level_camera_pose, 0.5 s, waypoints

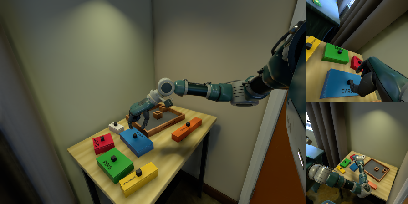R -90 341 531, -20 98 8, -95 -18 -26, 21, tips 15 22 124, 15 71 125, 6 44 74, -10 40 66, -21 39 60. Base. Camera 1211, -2 39 92, 100 6 0
R477585383480598508405482474021t500500500i500500500m500500500r500500500l500500500 B500500500

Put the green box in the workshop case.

R461588358475596516424491436021m500499501
